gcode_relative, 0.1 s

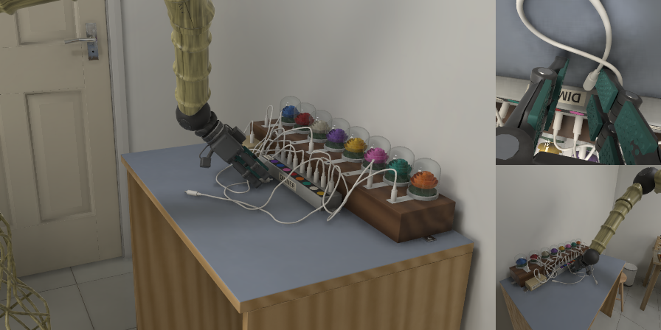R 811 -36 31, 70 -10 -71, 15 99 0, 32. Base. Camera 457 -1413 591, 22 91 -35, 97 -23 1

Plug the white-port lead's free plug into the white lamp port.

G91 G1 X-0.6 Y0.5 Z1.0 A0.0 B0.0 C0.0 S36.0
